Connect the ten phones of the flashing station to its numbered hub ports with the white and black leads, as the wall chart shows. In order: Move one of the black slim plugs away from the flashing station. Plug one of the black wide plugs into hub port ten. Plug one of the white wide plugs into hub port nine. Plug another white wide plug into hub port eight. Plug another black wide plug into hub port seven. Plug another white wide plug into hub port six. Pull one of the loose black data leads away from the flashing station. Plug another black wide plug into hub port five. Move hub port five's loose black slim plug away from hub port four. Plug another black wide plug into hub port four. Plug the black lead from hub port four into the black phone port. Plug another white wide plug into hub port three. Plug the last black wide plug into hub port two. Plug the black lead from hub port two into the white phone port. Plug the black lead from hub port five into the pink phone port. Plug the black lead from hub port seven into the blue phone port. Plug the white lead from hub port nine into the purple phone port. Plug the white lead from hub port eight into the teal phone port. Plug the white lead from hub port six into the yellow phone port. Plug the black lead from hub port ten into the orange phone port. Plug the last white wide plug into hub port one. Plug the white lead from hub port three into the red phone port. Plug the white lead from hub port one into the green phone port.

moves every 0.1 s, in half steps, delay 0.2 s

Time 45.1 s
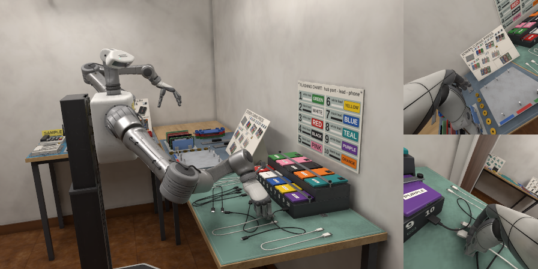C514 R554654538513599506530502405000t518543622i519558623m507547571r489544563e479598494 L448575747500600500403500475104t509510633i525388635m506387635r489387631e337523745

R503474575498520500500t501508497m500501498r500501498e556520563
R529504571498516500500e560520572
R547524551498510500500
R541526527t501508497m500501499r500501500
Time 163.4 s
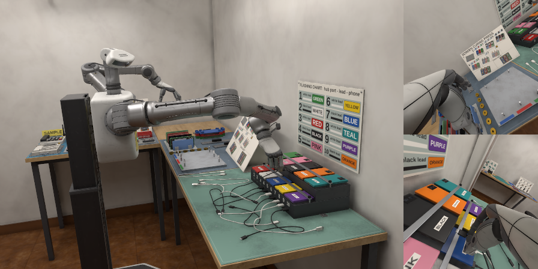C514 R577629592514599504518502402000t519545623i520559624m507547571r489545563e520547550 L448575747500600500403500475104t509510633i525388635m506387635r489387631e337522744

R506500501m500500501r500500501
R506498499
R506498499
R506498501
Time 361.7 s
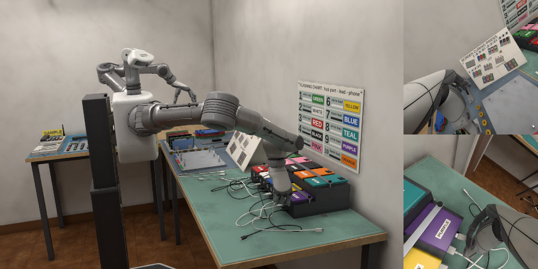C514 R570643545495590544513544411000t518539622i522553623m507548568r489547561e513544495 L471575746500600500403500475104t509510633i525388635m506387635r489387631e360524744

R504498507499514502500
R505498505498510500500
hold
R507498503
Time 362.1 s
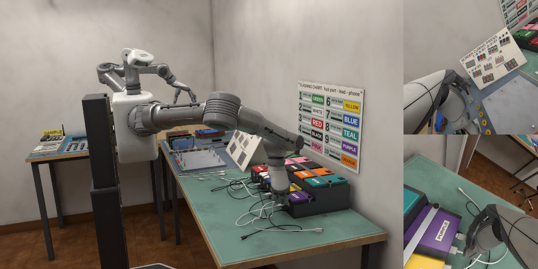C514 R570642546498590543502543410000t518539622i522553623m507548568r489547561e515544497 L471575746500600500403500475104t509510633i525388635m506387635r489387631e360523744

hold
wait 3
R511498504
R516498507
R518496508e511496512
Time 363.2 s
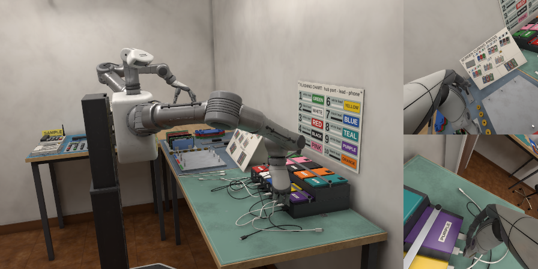C514 R571642546499591542500542409000t518539622i522554623m507548568r489547561e517544498 L470575746500600500403500475104t509510633i525388635m506387635r489387631e360523744

R502498501
R498498500
R496498501
R496496501
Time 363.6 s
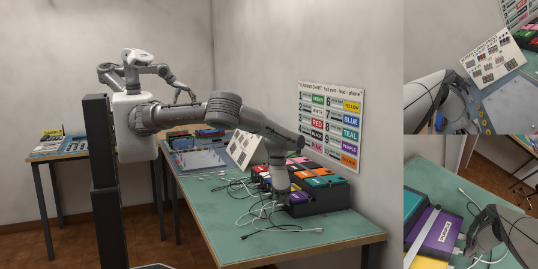C514 R571642546499591542500542409000t518539622i522554623m507548568r489547561e516544498 L471575746500600500403500475104t509510633i525388635m506387635r489387631e360523744

hold
hold
Rt501507498i500493497r500500499
Rt501507498
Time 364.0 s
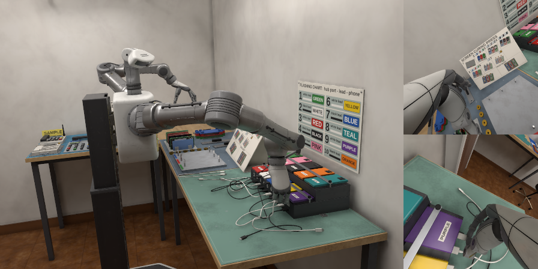C514 R571642547500591542500542409000t518539622i522553623m507548568r489547561e516544498 L471575746500600500403500475104t509510633i525388635m506387635r489387631e360523743

Ri499493496
Rt500505498i499495497
Rt500502499i500498499
Rt500500499i502500500
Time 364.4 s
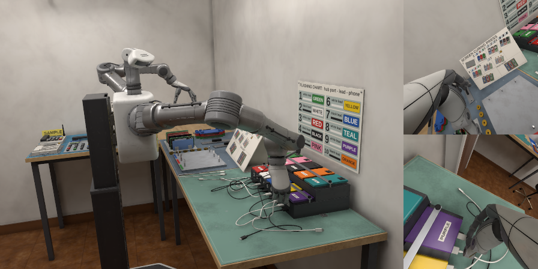C514 R571642547500591542500542409000t518539623i520553623m507548568r489547560e516544498 L471575746500600500403500475104t509510633i525388635m506387635r489387631e360523743

Rt500499500i502501500
Ri501501500
Rt500498500i501502500
Rt499496500i500503501
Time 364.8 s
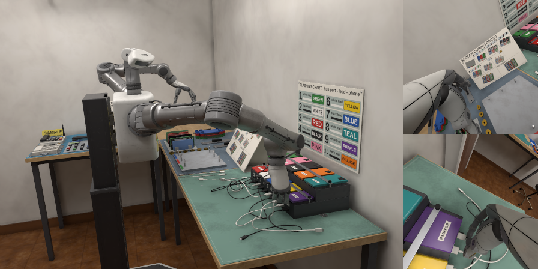C514 R570642546499591542500542409000t518539622i522554624m507548568r489547560e516544497 L471575746500600500403500475104t509510633i525388635m506387635r489387631e360523743

Rt499493500i500510501m500499504r500499503
Rt499493500i498514500m500499507r500497506
Rt499496500i498509500m500498508r500497507
Rt500499500i498504500m499500507r500498507
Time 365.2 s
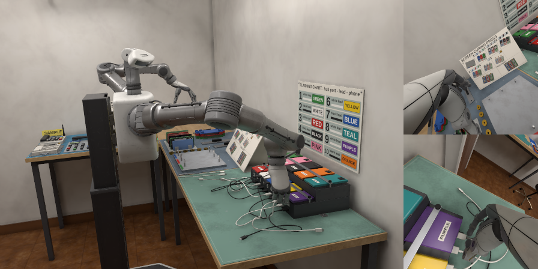C514 R571642547499591542500542409005t517533622i522561624m507547570r489546561e516544498 L471575746500600500403500475104t509510633i525388635m506387635r489387631e360523743

Rt500502500i497500500m499500505r500500505
Rt500503500r500500504
Rt501503500m500500502
hold
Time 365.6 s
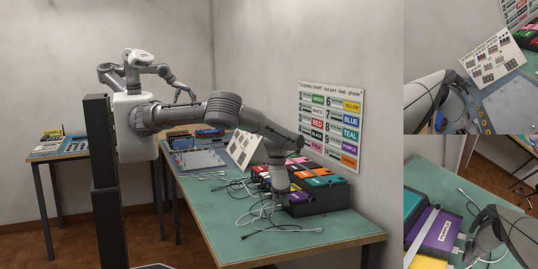C514 R571642547499591542500542409009t517532622i519568624m506547579r489543570e516544498 L471575746500600500403500475104t509510633i525388635m506387635r489387631e360523743

R498492499
R495482497
R491462490498502499500
R493448477491504498500
R512458446476512493500
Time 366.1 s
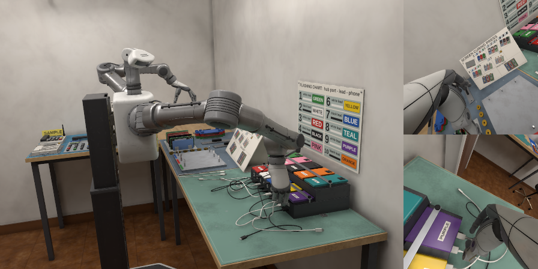C514 R570641546500591542500542409007t517534622i518568624m507546580r489543571e515543497 L471575746500600500403500475104t509510633i525388635m506387635r489387631e360523743

R538478417460520489500
R553500403454522488500e532498531
R558518404455520490500
R546544423466512494500
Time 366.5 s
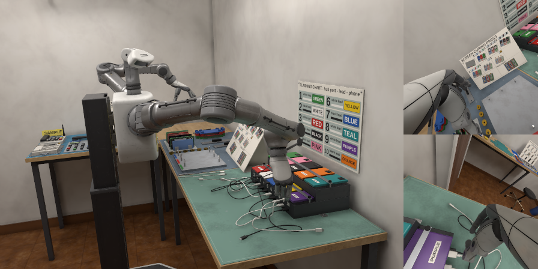C514 R572633537506595531496531405007t517534622i518568624m507546580r489543571e513539496 L470575746500600500403500475104t509510633i525388635m506387635r489387631e360523743

R530560444481506496500
R516554465491504496500
R508538482495502497500
R502518491
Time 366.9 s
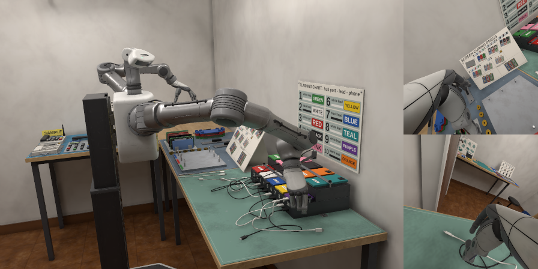C514 R583639518513599503486505401007t517534622i518568624m507546580r489543571e521544503 L471575746500600500403500475104t509510633i525388635m506387635r489387631e360523743

hold
hold
hold
hold
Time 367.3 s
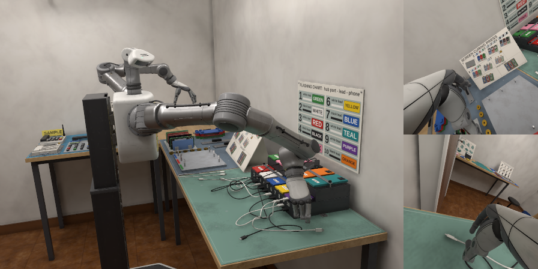C514 R585646515514599500484502401007t517534622i518568624m507546580r489543571e522547504 L471575746500600500403500475104t509510633i525388635m506387635r489387631e360523743

R510512500
R520528499
R524542498
R522550497
R512538497
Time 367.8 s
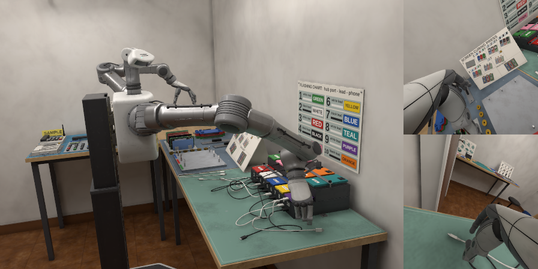C514 R588649515514599500484502401007t517534622i518568624m507546580r489543571e524549506 L471575746500600500403500475104t509510633i525388635m506387635r489387631e360523743

R503522497
hold
R498502500
hold
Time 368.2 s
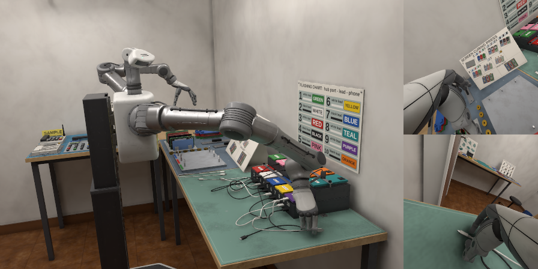C514 R591657514514599500484502401007t517534622i518568624m507546580r489543571e527555509 L471575746500600500403500475104t509510633i525388635m506387635r489387631e360523743

hold
Rt500503500i500497500
Rt501505500i501496500
hold
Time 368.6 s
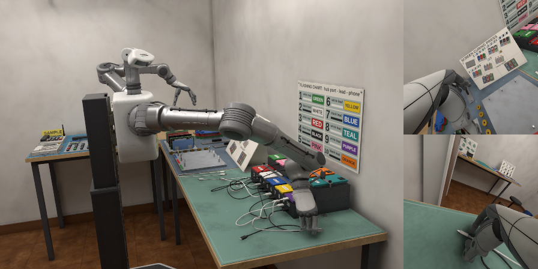C514 R591657514514599500484502401007t517534622i518567623m507546580r489543571e527555509 L471575746500600500403500475104t509510633i525388635m506387635r489387631e360523743

Rt501505500i500496501
Rt501504500i500497501
Rt501504500i500496501
Rt501505500i500496500
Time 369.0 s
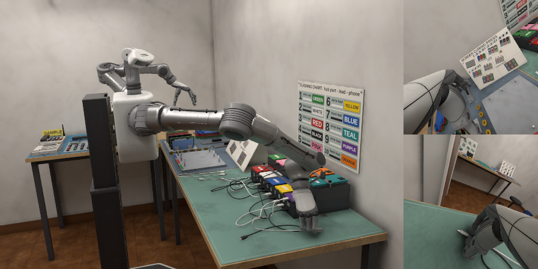C514 R591658514514599500484502401000t518539622i519563623m507547580r489543571e527555509 L471575746500600500403500475104t509510633i525388635m506387635r489387631e360523743

Rt500500501i500501500
Rt500503499i500497499r500500499
Rt501506497i501494497m500500497r500500497
Rt501508497i502491497
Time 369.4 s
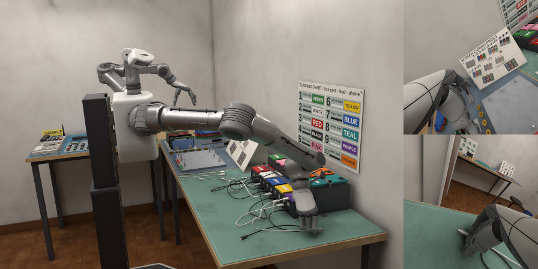C514 R591657514514599500484502401000t518542623i519561624m507547580r489543571e527555509 L471575746500600500403500475104t509510633i525388635m506387635r489387631e360523743

Rt501508497m500500496r500500497
Rt501508497i501493497m500500497r500500497
Rt500508497m500500497r500500497
Rt500508497m500500497r500500497
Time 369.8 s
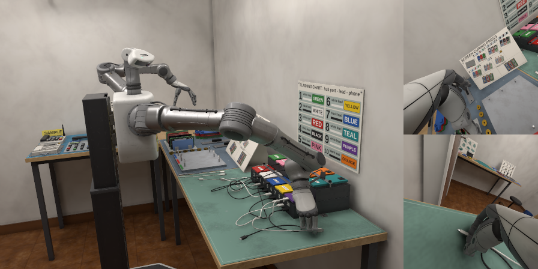C514 R591658514514599500484502401000t518543622i520560623m507547577r489543568e527555509 L471575746500600500403500475104t509510633i525388635m506387635r489387631e360523743

Rt501508497m500500497r500501497
R498496500
R498486500t501508497m500500497r500501497
R498472499
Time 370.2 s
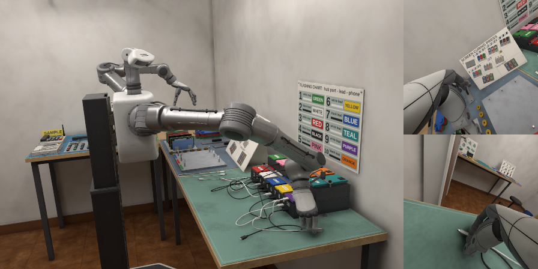C514 R591658514514599500484502401000t518543622i519560623m507547573r489544564e527555509 L471575746500600500403500475104t509510633i525388635m506387635r489387631e360523743

R498456499502500500500t501508497m500501497r500501498
R493448496514500499500
R487444489534500494500
R480448484550498492500t501508497m500501499r500502499
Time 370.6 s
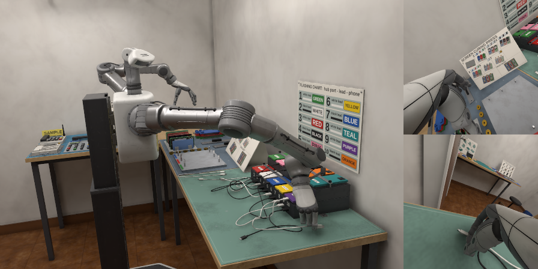C514 R591653514514599501484503401000t518543622i519560623m507547570r489545561e526552508 L471575746500600500403500475104t509510633i525388635m506387635r489387631e360523743

R477454481558498493500
R477460481562498492500
R477462483564498491500
R478462485563498489500
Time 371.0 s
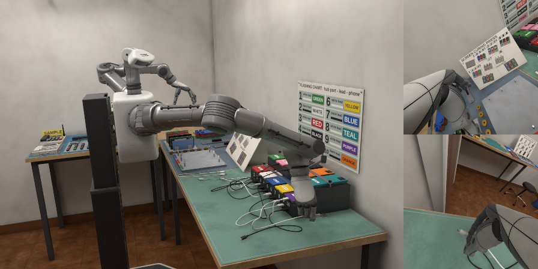C514 R588642513518593531486534407000t518543622i519560623m507548568r489547560e511546493 L471575746500600500403500475104t509510633i525388635m506387635r489387631e360523743

R475464483563498489500
R468474479564496491500
R455490474564496491500
R446510470559496490500
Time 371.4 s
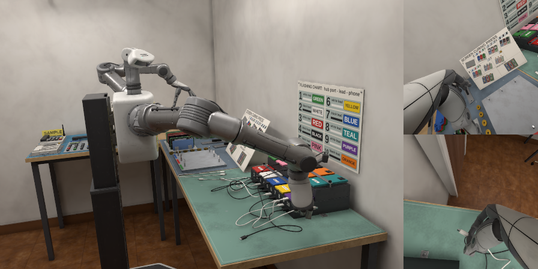C514 R584634512522573565489568428000t518543622i519560623m507549568r489547560e495546482 L471575746500600500403500475104t509510633i525388635m506387635r489387631e360523743

R437530470552496492500
R445546474535496494500e483524490
R459556483e497520497
R475554491502500500500
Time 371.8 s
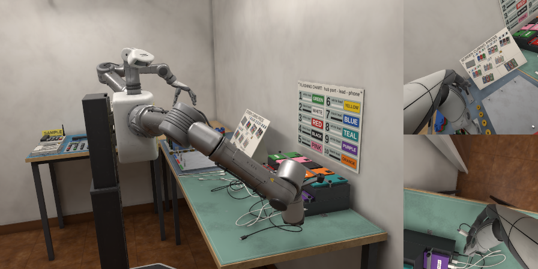C514 R573633507522533592496594467000t519543622i519560623m507549568r489547560e485549476 L471575746500600500403500475104t509510633i525388635m506387635r489387631e360523744

R485546497494500501500
R489536498492500500500
R492526500492500500500
R496516501
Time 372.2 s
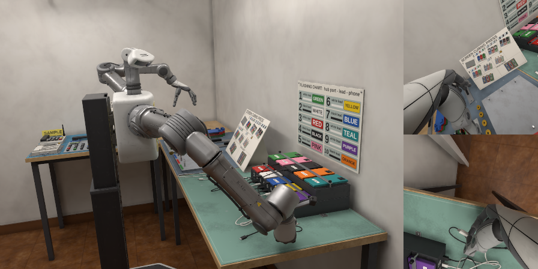C514 R567645504522528593497596472000t519543622i519560623m507549568r489547560e486554476 L471575746500600500403500475104t509510633i525388635m506387635r489387631e360523744

R498506500496502501500
hold
hold
hold
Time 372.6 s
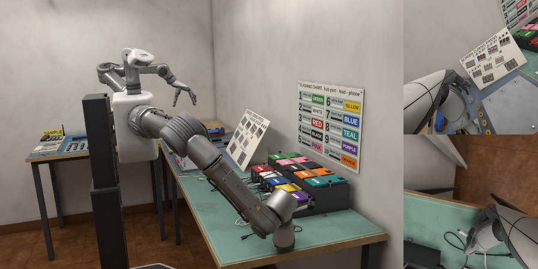C514 R566649504522531592497595468000t519543622i519560623m507549568r489547560e486555476 L471575746500600500403500475104t509510633i525388635m506387635r489387631e360523744

hold
hold
hold
R499496502
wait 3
Rt500506498i501494498m500500501r500499501
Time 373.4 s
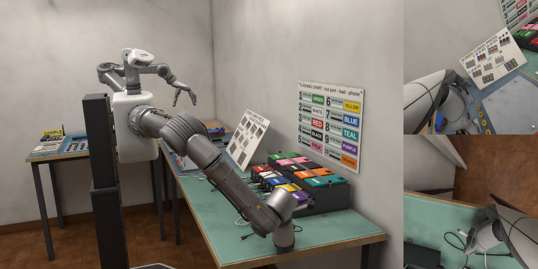C514 R566649504522532592497594467000t519543622i519560623m507549568r489547560e486555476 L471575746500600500403500475104t509510633i525388635m506387635r489387631e360523744

Rt500500499i500499499m500500502r500498505
Rt499493500i499505500m500500506r500497508
Rt499491500i499507500m500499507r500500507
Rt499492501i499507501r500499506
Rt499496500i499507501r500499504
